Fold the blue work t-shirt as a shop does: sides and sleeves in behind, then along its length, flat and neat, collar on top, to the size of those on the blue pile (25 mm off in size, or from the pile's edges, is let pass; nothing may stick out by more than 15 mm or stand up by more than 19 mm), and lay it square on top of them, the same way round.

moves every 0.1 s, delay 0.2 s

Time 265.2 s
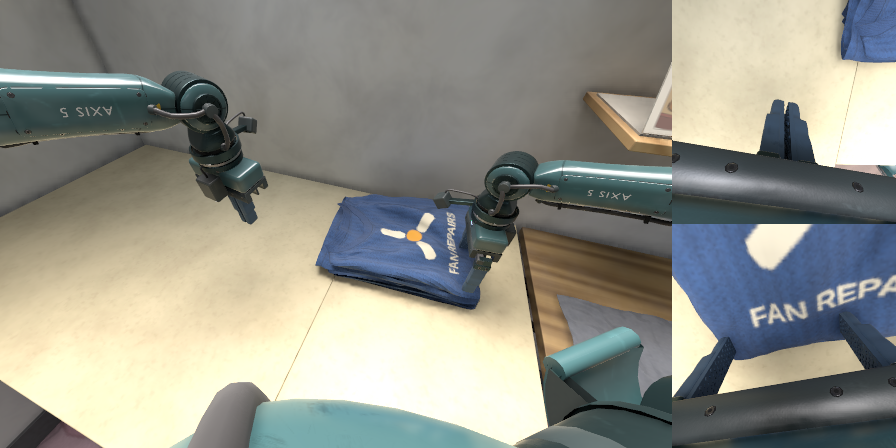C542 R565612340499600500527500596107e619541289 L457586344507599512586500449002e408518280 E482542

R500478500
R500481500
R500484501
R500489500
R500493500
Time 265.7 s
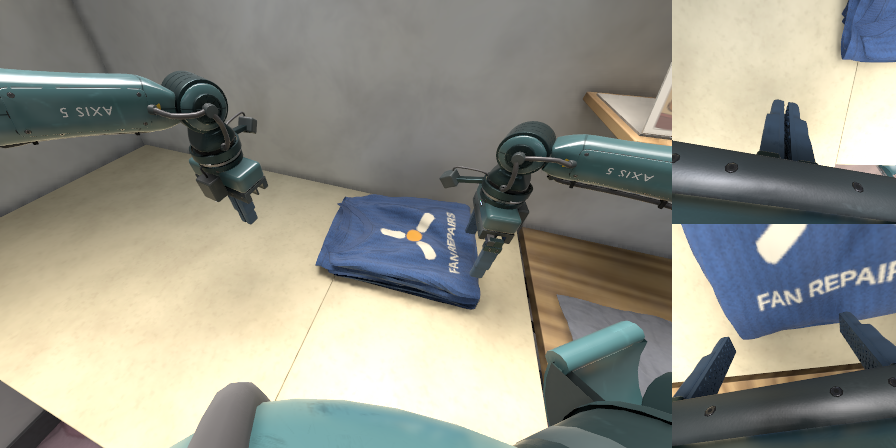C542 R565601340499600501527500596107e620540287 L457586344507599512586500449002e408518280 E482542

hold
hold
hold
B499502500
B494508500
R500500500 B488516500
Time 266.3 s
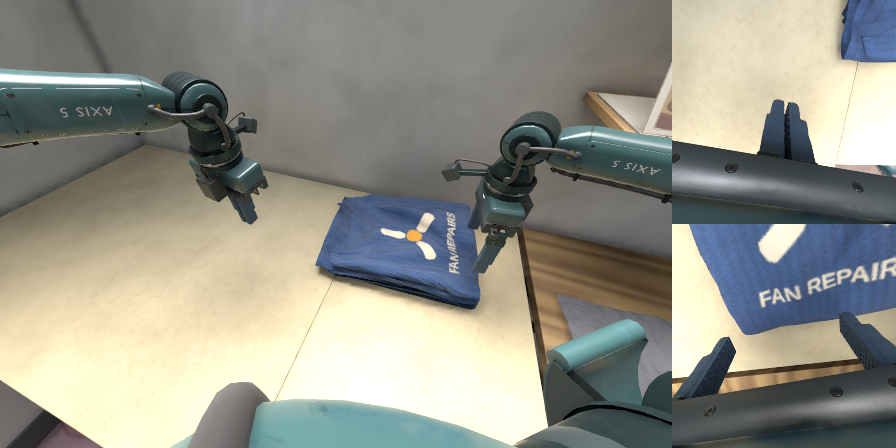C542 R565598339499600500527500596107e620540287 L457586344507599512586500449002e408518280 E482542

B483524500
B480529500
B478530499
B479528499
B483523500
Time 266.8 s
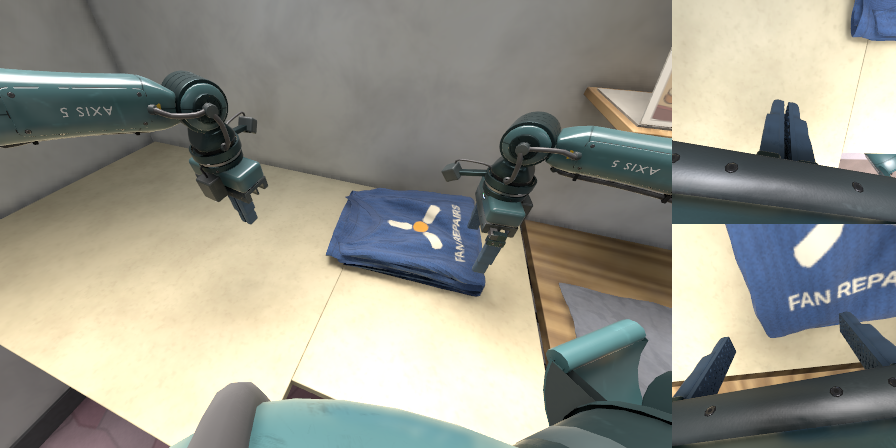C542 R565598340499600500527500596107e620540287 L457586344507599512586500449002e408518280 E482542

B489516500
B495508500
hold
hold
hold
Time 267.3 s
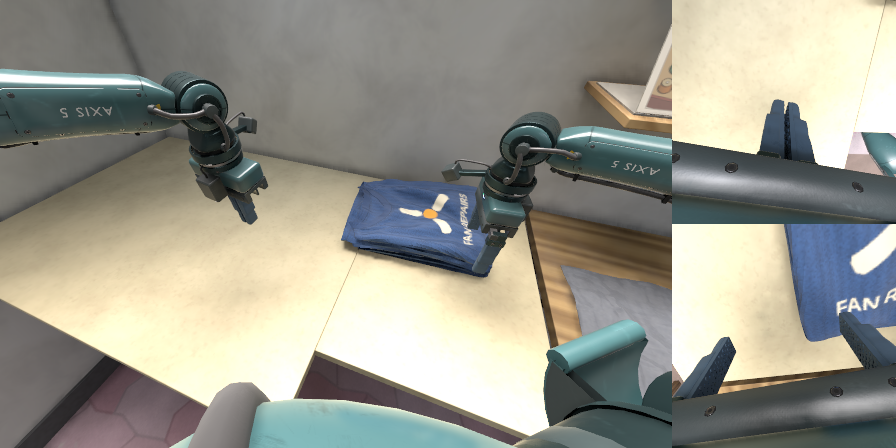C542 R565598340499600500527500596107e620540287 L457586344507599512586500449002e408518280 E482542

hold
hold
R501500502500500500497
R502500504500500499500
R503500507499500498495
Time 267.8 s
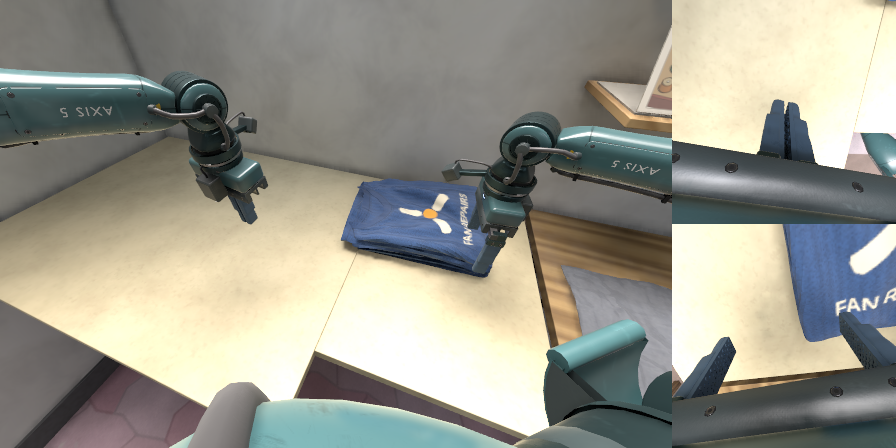C542 R565598340499600500527500596106e620540287 L457586344507599512586500449002e408518280 E482542

R505500511499500497485
R507500515499500496500
R508501519499500495485
R510501523499500494500
R512501526498500494481
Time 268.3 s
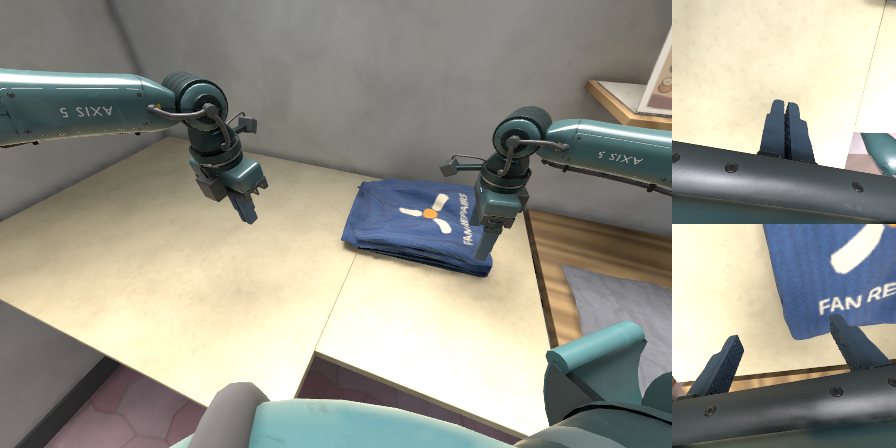C542 R567598345504600499527500596084e618538291 L457586344507599512586500449002e408518280 E482542

R513501527498500493500
R513501528498500493481
R513501529498500493500
R514501529499500493483
R513501528499500494500
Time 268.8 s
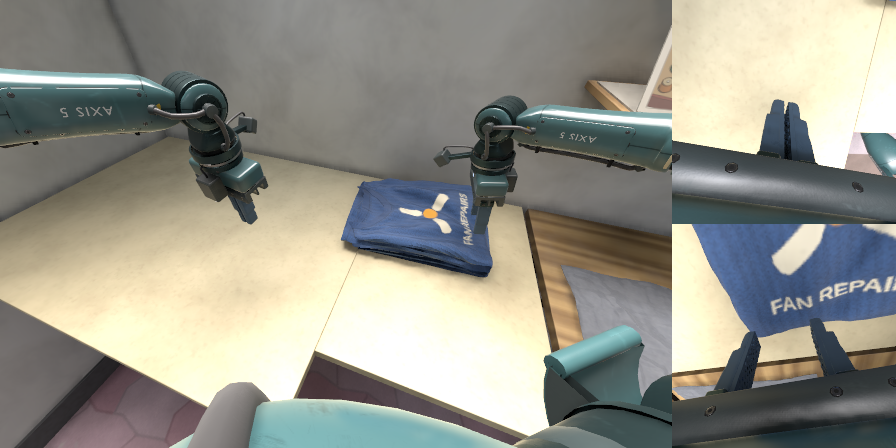C542 R574599360516599495528501596048e610535301 L457586344507599512586500449002e408518280 E482542

R513502528499500496487
R513502528
R513503528500499499489
R513503527
R513504526501500500493
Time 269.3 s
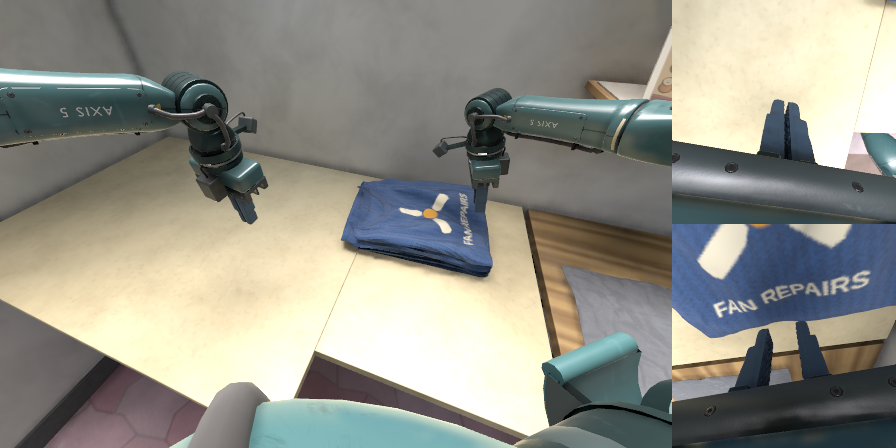C542 R581600375523597493528501596021e601534310 L457586344507599512586500449002e408518280 E482542

R512504523
R511503520
R509502516
R507502513500500499500
R505501509
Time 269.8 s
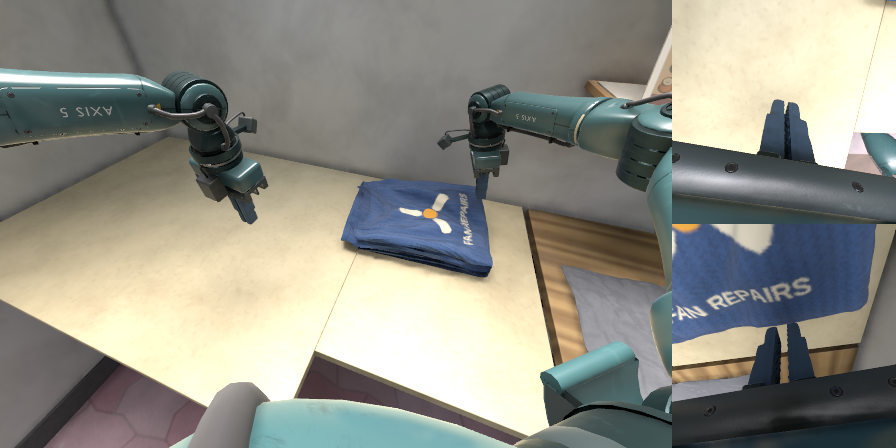C542 R587602387523597493527500596009e591537317 L457586344507599512586500449002e408518280 E482542

R503501505500500500503
R501500502500500500503
R500500501500500500495
hold
hold
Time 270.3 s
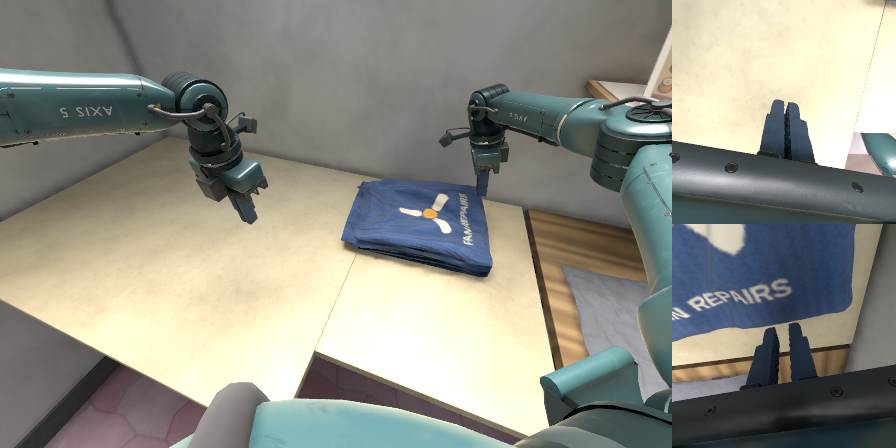C542 R588602390523597493527500596012e586539320 L457586344507599512586500449002e407518280 E482542

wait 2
R500501500
R501502500
R501505500
R501507500
R501509501
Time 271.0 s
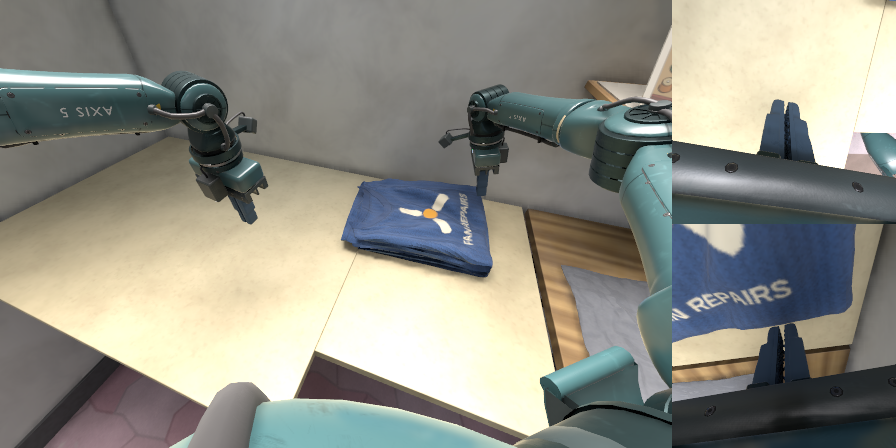C542 R589603390523597493527500596004e586539320 L457586344507599512586500449002e408518280 E482542

R501511501501500500500
R501512500
R501512500
R501512500
R500512500
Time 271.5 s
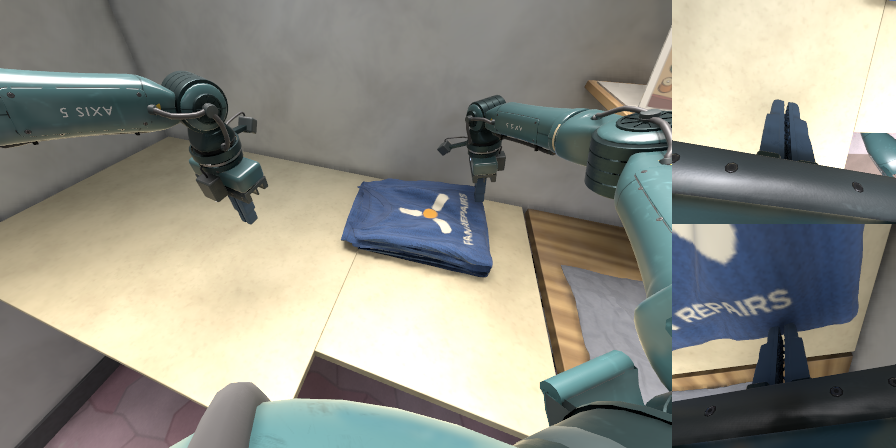C542 R589608391523597494527499596004e586541320 L457586344507599512586500449002e408518280 E482542

R500512500500500500497
R500512500
R500510500
R500508500500499500506
R500506500
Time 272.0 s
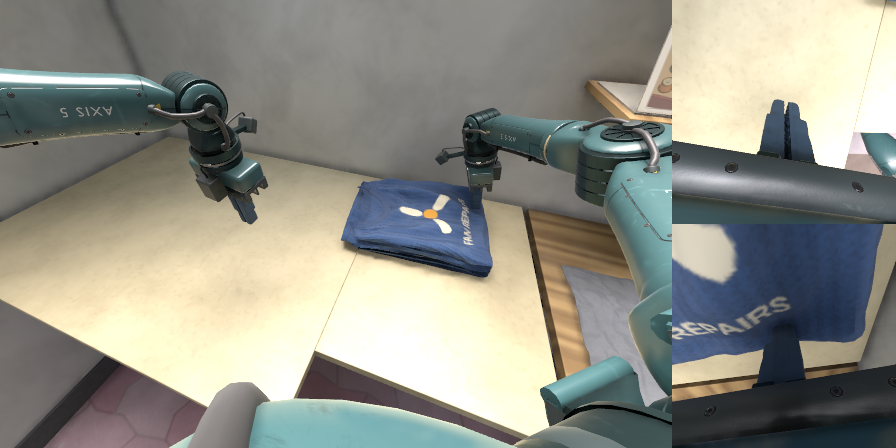C542 R589615391523597494528500596000e585544321 L457586344507599512586500449002e408518280 E482542

R500504500500500500514
R500503500
hold
hold
R500500500500500500514
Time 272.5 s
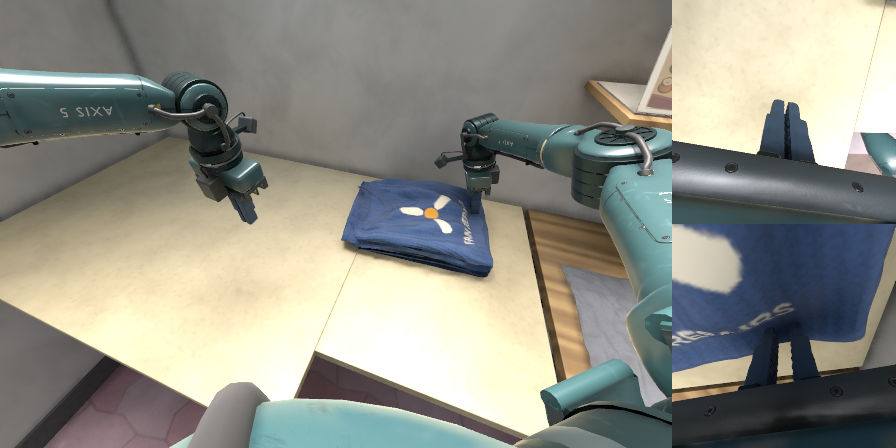C542 R589617391523597494527500596014e584546321 L457586344507599512586500449002e408518280 E482542

hold
hold
hold
R500501500500500500514
hold
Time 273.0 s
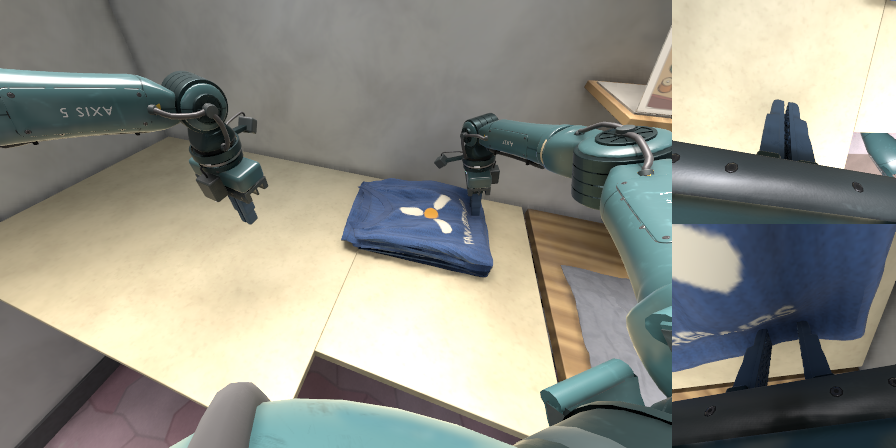C542 R589617391523597494527500596028e584546321 L457586344507599512586500449002e408518280 E482542

hold
hold
R501501500500500500515
hold
hold
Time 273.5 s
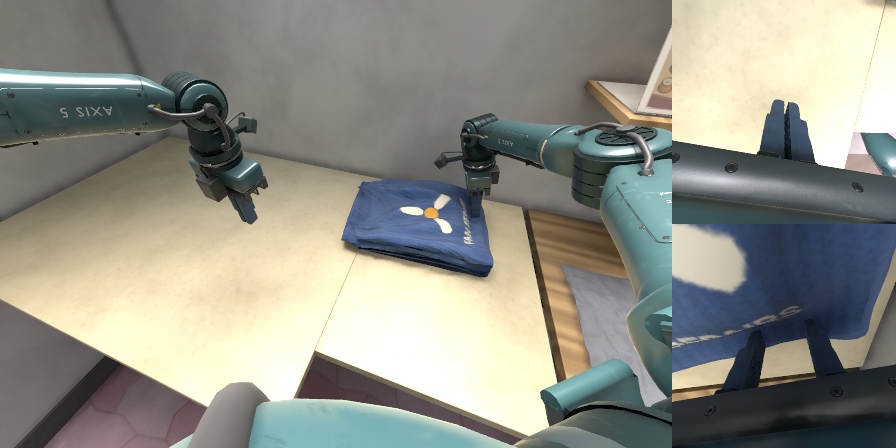C542 R589617391523597494527500596046e584546321 L457586344507599512586500449002e408518280 E482542

hold
R500500500500500500514
hold
hold
hold
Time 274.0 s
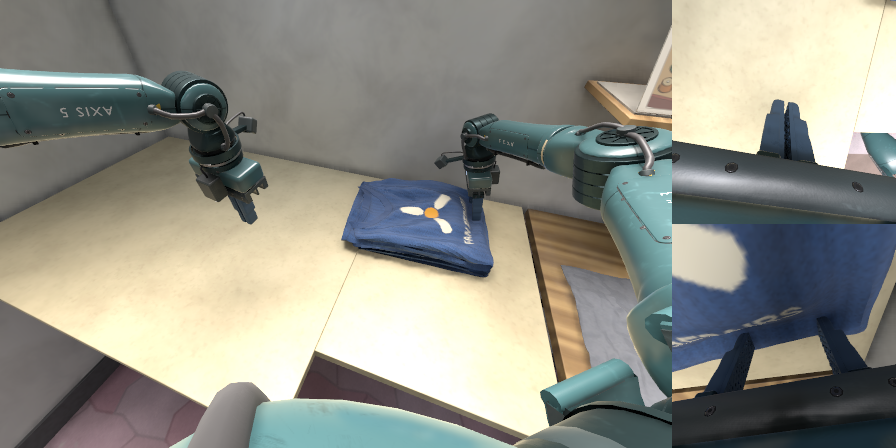C542 R590617391523597494527499596069e584546321 L457586344507599512586500449002e408518280 E482542

R500501501500500500514
hold
hold
hold
R500500500500500500514
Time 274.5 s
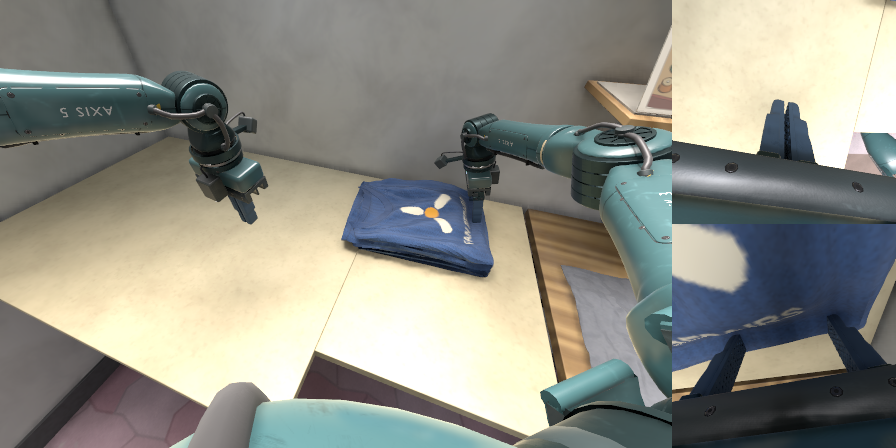C542 R590617391523597494527499596084e584546321 L457586344507599512586500449002e408518280 E482542

hold
hold
hold
R500501500500500500508
hold
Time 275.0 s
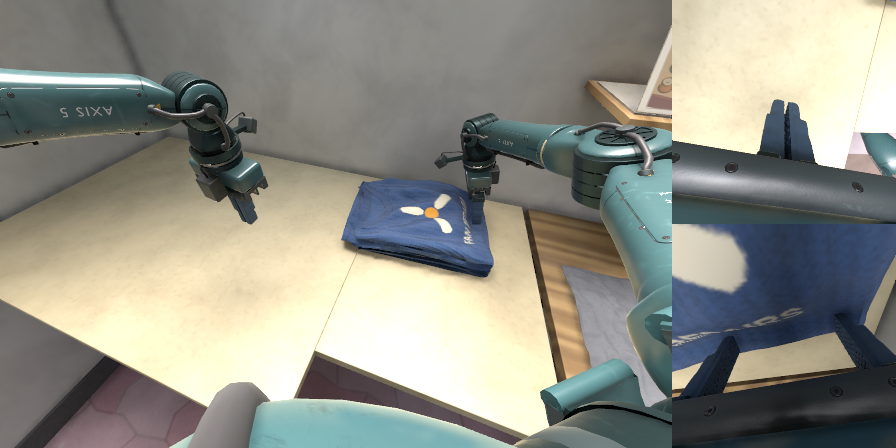C542 R589617391523597494527499596098e584546321 L457586344507599512586500449002e408518280 E482542

hold
hold
R500500500
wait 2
R500497500
R500494500
R500490500
R500487500e501490500 Le500500500
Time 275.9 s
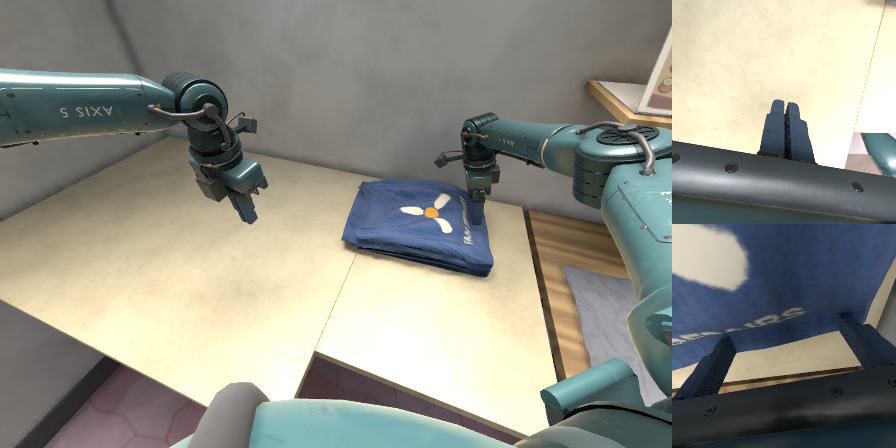C542 R589616391523597494527499596106e584545321 L457586344507599512586500449002e408518280 E482542

R500483500
R499480500
R497478500
R494477500
R489479499
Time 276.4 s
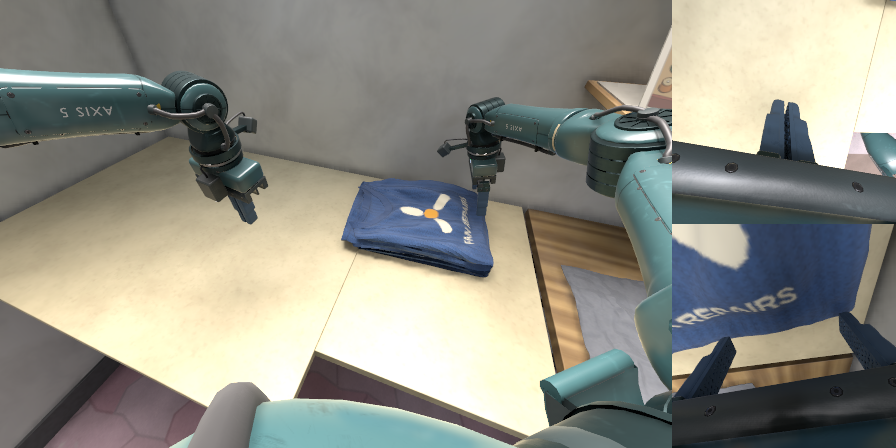C542 R589608391523597494527499596106e586541320 L457586344507599512586500449002e408518280 E482542

R486483499
R486489499
R489493499
R494497499
hold
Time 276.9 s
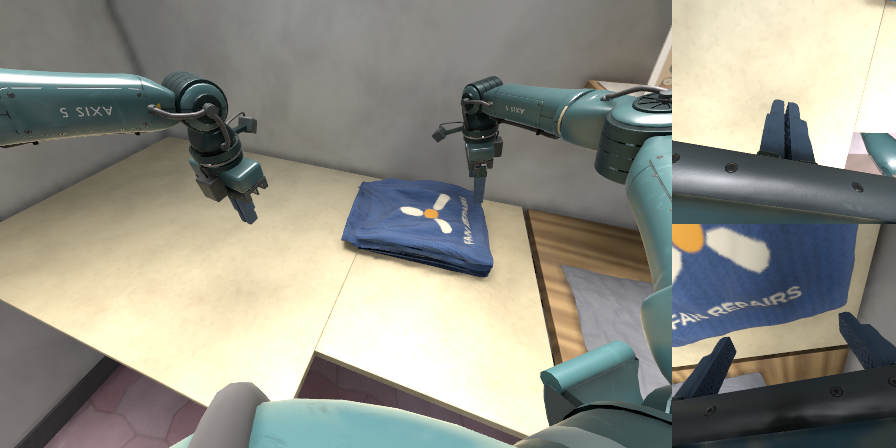C542 R583599390523597494527499596106e586536320 L457586344507599512586500449002e408518280 E482542

R500500500
hold
E497500
E481500
E451500
E418500
E393500
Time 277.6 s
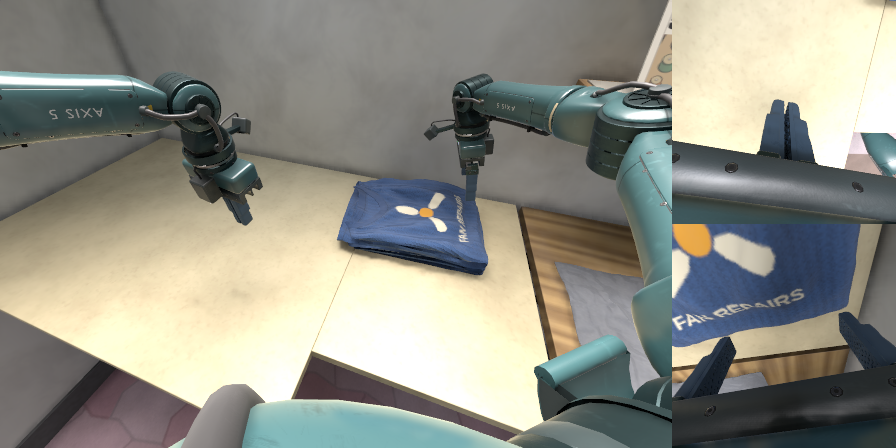C542 R576598393524597495523499597106e582535323 L453586342507599512588500452002e406518276 E480542

E385500
E397500
E427500
hold
hold
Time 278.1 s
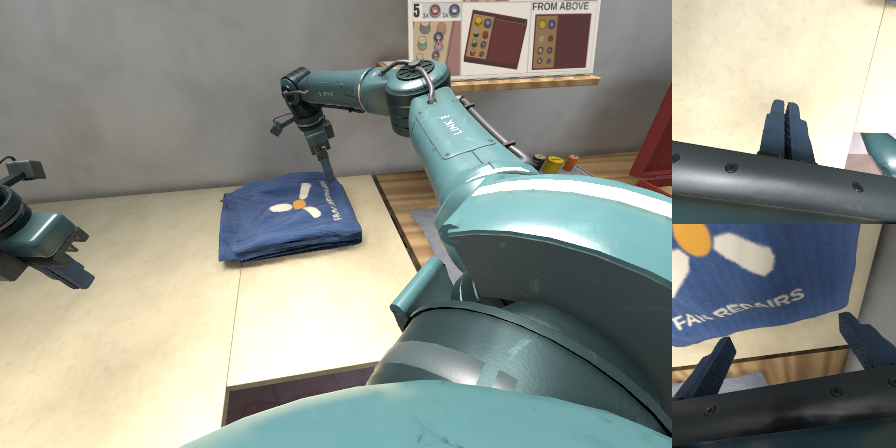C542 R482598410523597508471499596106e522535353 L401586303499599514600500503002e394518222 E449542

hold
hold
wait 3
R499500500500499500500
R499500500500498500495
R498500499499496500500
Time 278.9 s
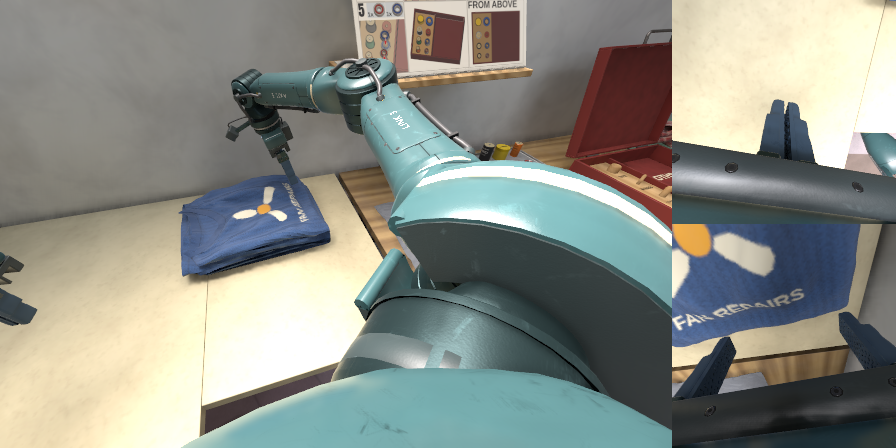C542 R465598407522597510462499592106e510535354 L395586294498599514599500513002e395518213 E444542

R497500499499493500492
R495501499499490500500
R494501498499488501492
R493501498499486501500
R493501498498484500491
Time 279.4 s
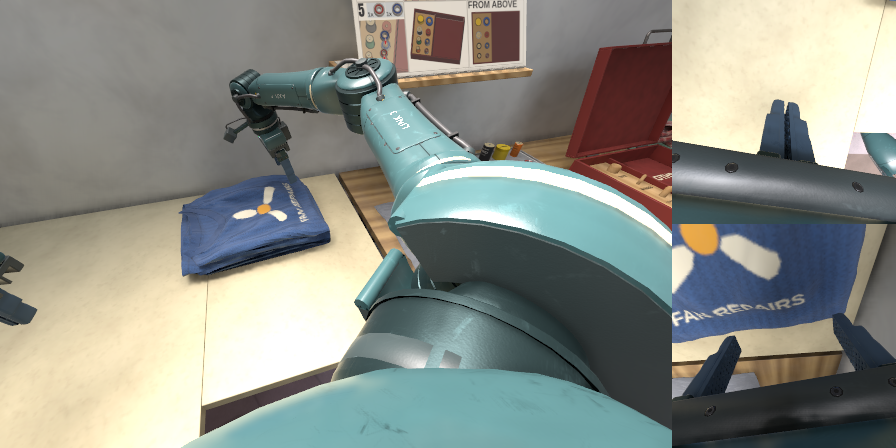C542 R463598407521597511453500588094e510535354 L395586294498599514599500513002e395518213 E444542

R492501498498482500500
R491502497498481501490
R491501497498482501500
R491501497498482501490
R491501497498481501500
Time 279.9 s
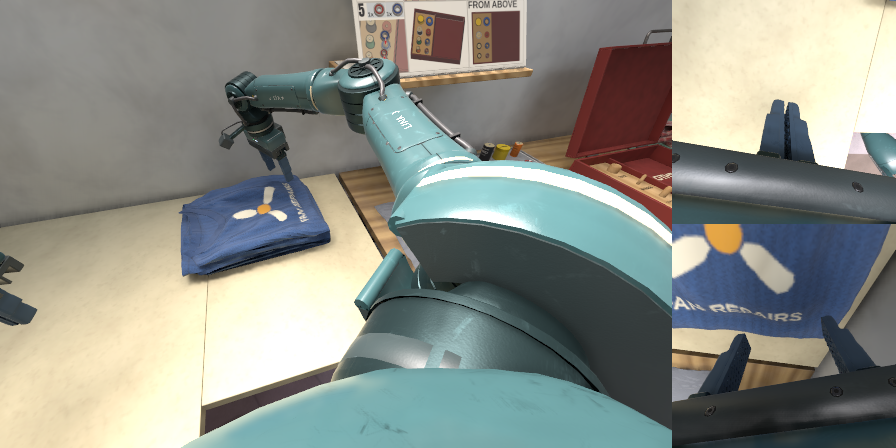C542 R459599406516598514428502570069e511535354 L395586294498599514599500513002e395518213 E444542

R491502497498481501491
R491502497498482500500
R491501497498482500490
R491501497498481501500
R491502497498481501490
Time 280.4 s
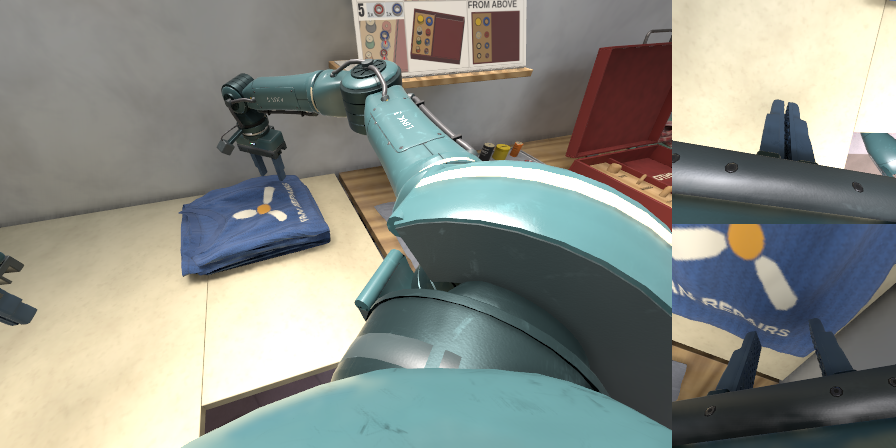C542 R454600404510598515409503541050e512536354 L395586294498599514599500513002e395518213 E444542

R491502497498482501500
R491501496498482501491
R491501496498481501500
R491501497498481500491
R491501497498482500500
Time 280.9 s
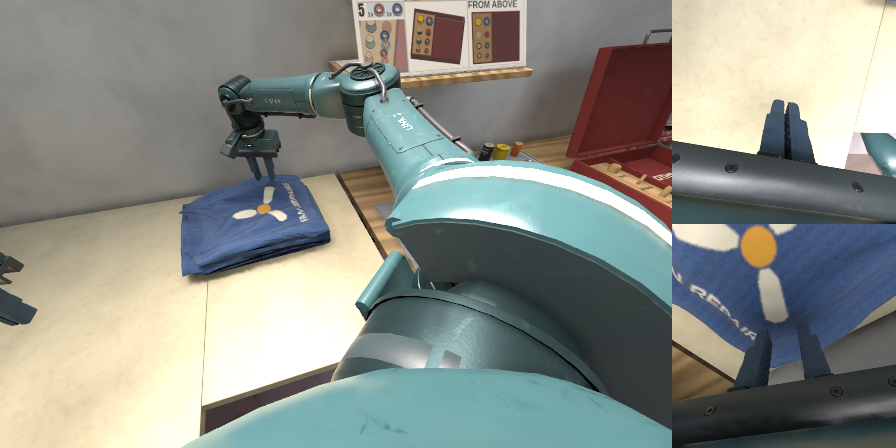C542 R450600402503599514400502508023e512537355 L395586294498599514599500513002e395518213 E444542

R492501497498483501495
R493501497499485501500e497498500
R494501498499488500500
R495500498499490500500
R496501498499492500500
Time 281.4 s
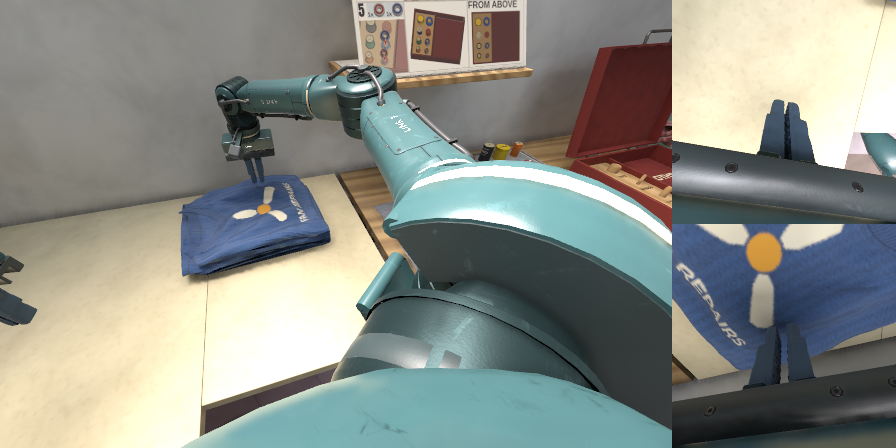C542 R445601400498599511403501475009e510537354 L395586294498599514599500513002e395518213 E444542

R498501499499494500500
R498501500500497500503
R499502500500499500503
R500503500500500500495
R501506500
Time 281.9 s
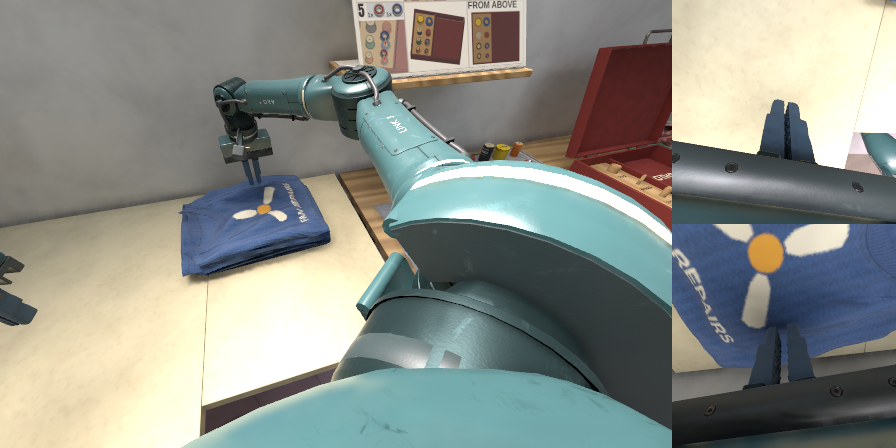C542 R443601400496599510407500463012e508538354 L395586294498599514599500513002e395518213 E444542

R500509500
R500512500
R500513500
R500514500
R500514500
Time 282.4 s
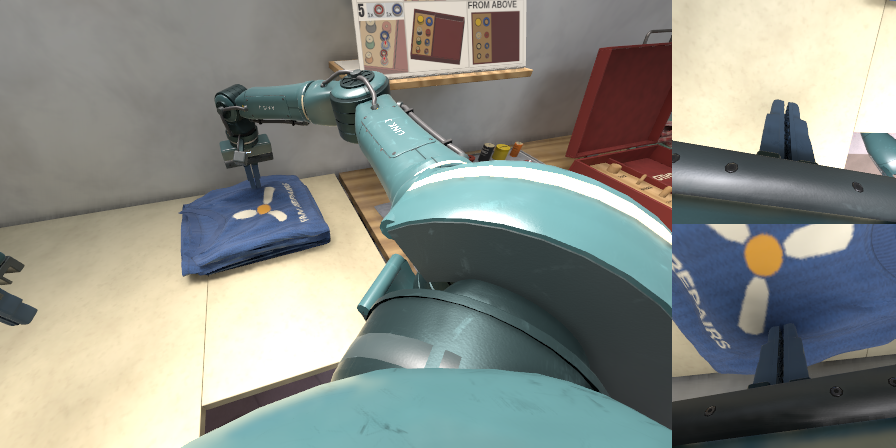C542 R443605400497599510407500463003e508539354 L395586294498599514599500513002e395518213 E444542

R500515500
R500514500
R500513500
R500511500
R500508500
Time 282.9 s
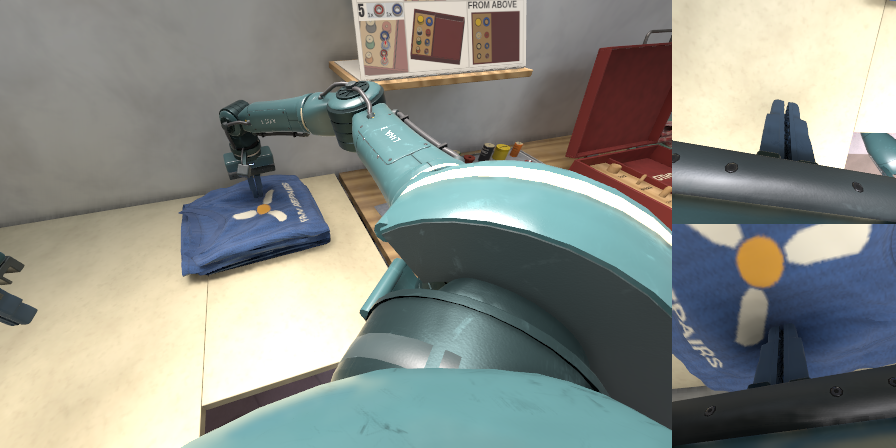C542 R443613400497599510407500463003e507543354 L395586294498599514599500513002e395518213 E444542

R500505500500499500515
hold
hold
R501502500
R501502500500500500515
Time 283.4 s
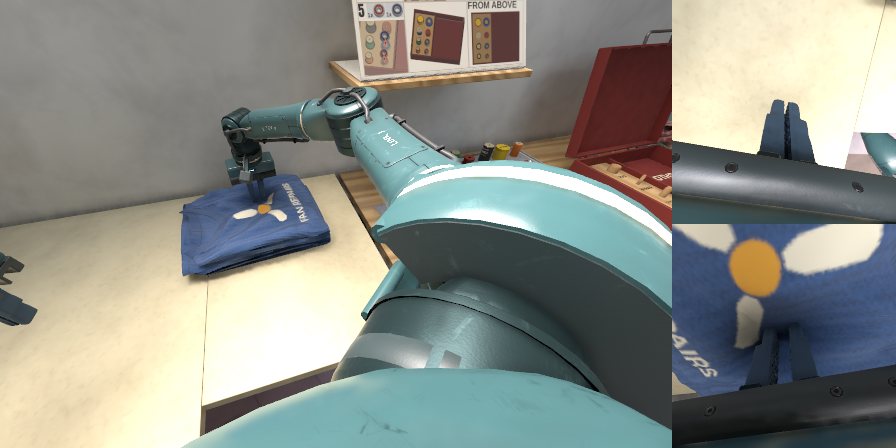C542 R443616400496599510408500462017e507544354 L395586294498599514599500513002e395518213 E444542

hold
hold
hold
R500501500500500500516
hold
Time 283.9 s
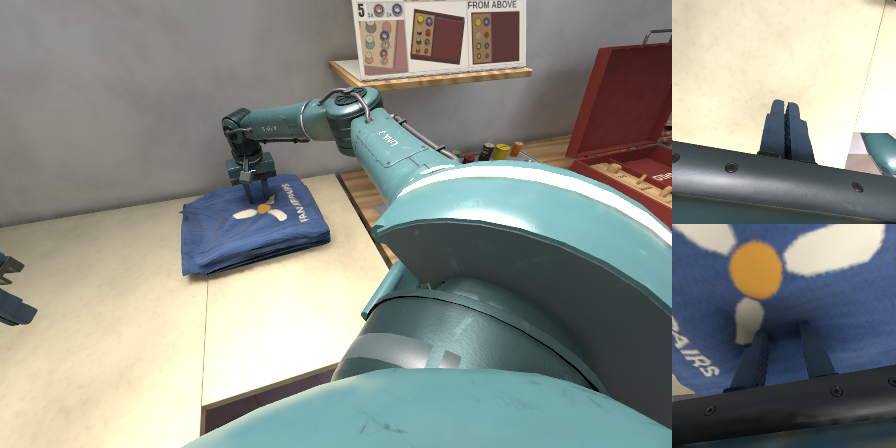C542 R443616400496599510408500462032e507544354 L395586294498599514599500513002e395518213 E444542

hold
hold
R500501500500500500515
hold
hold
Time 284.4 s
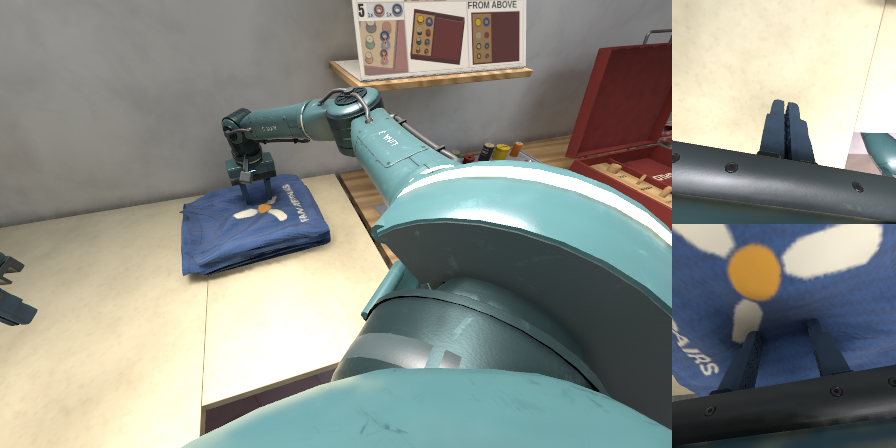C542 R443616400496599510408500462048e507544354 L395586294498599514599500513002e395518213 E444542

hold
R500501501500500500515
hold
R500501500
hold
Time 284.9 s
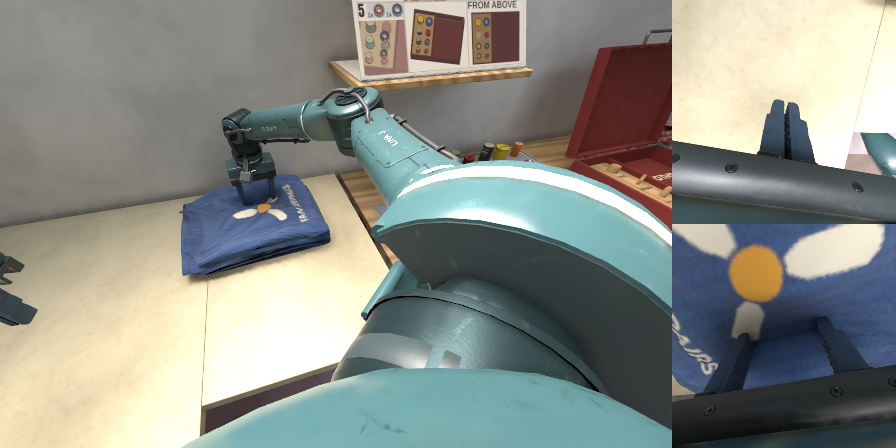C542 R443616400496599510408500462071e507544354 L395586294498599514599500513002e395518213 E444542

R500500500500500500515
hold
hold
hold
R500501500500501500515
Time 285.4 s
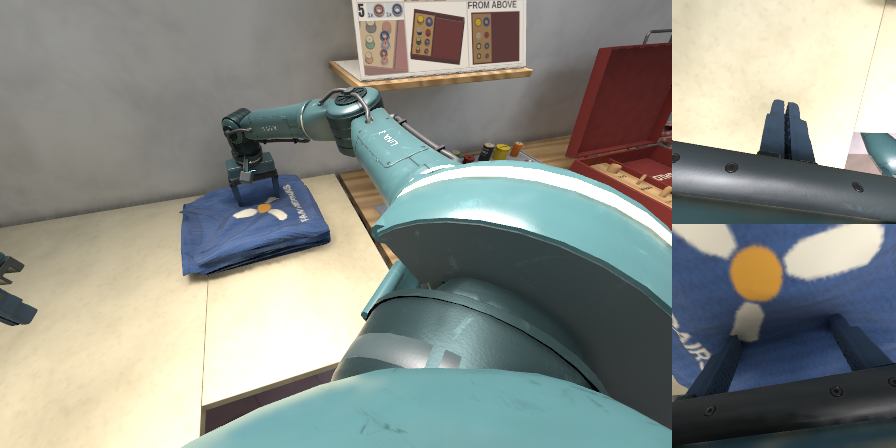C542 R443616400496599510408500462092e507544354 L395586294498599514599500513002e395518213 E444542

hold
hold
hold
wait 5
R500498500
R500494500
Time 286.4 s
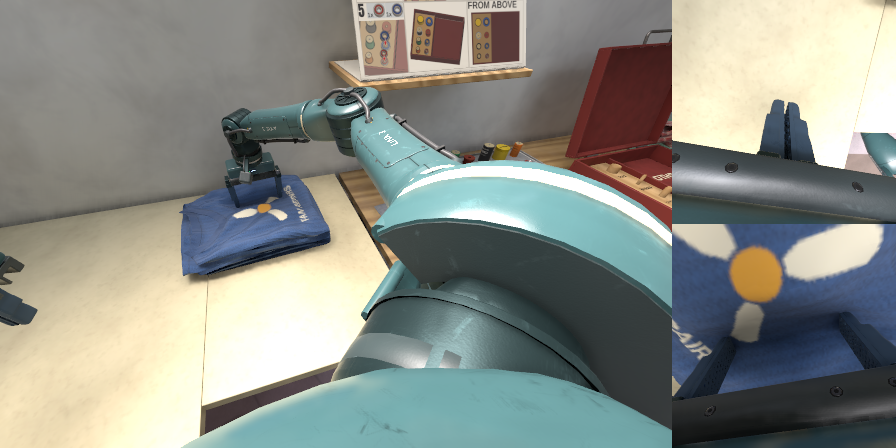C542 R443616400496599510407500463106e507544354 L395586294498599514599500513002e395518213 E444542

R500489501
R500485501
R500481500
R500479500
R500479500
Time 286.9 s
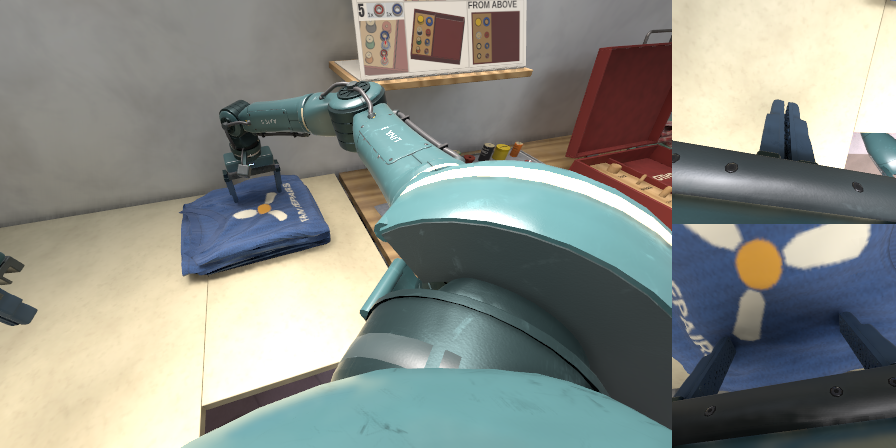C542 R443611400496599510407500462107e508543354 L395586294498599514599500513002e395518213 E444542

R500482500
R500487500
R500492500
R500496500
hold
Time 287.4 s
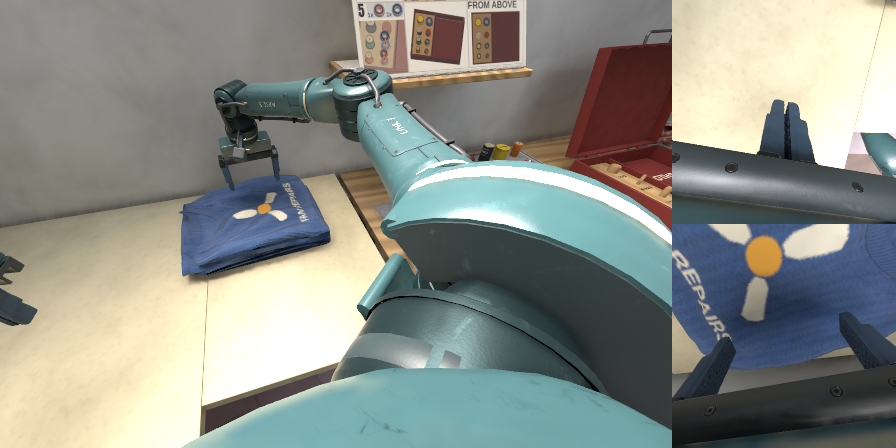C542 R443602400496599510407500462107e509538354 L395586294498599514599500513002e395518213 E444542

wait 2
E508500
E532500
E565500
E596500
E614500
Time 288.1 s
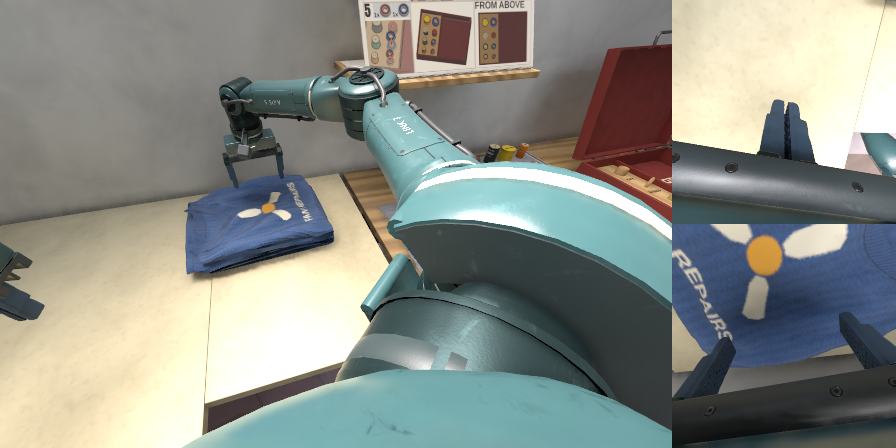C542 R450601401497599510406500466107e514538354 L397586298498599514600500509002e395518216 E446542

E612500
E590500
E556500
hold
hold
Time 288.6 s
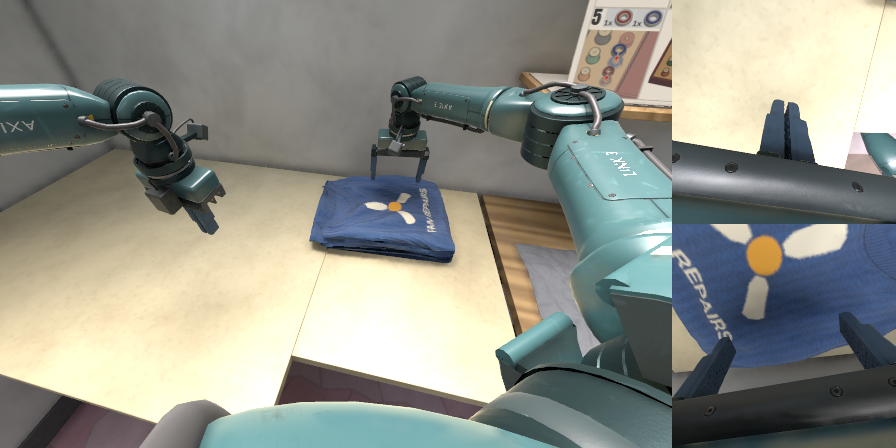C542 R544601402502599511402500518107e575538329 L446586340506599513590500457002e403518271 E477542

hold
hold
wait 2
R501500501500500500496
R501500503500500500483
R502500506501499500500
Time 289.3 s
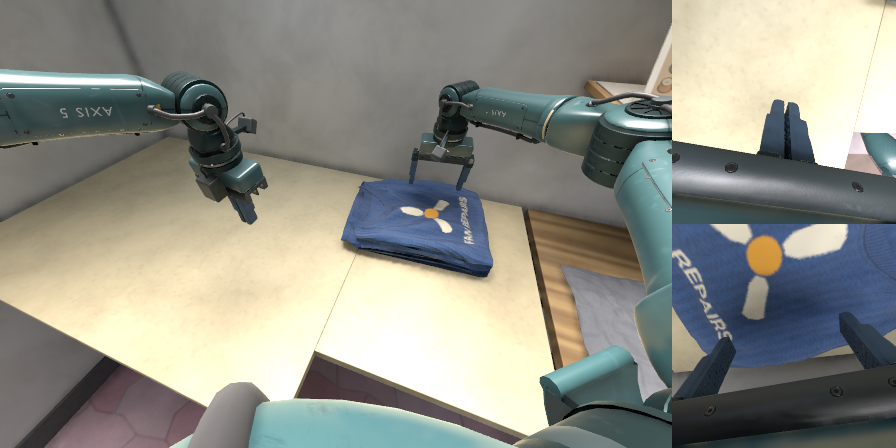C542 R561601397503599510404500527107e584538321 L457586344507599512586500449002e407518280 E482542

R503500508502499500476
R504501509502500499500
R504501510502500499474
R504501512503500499500
R505501512503499499474
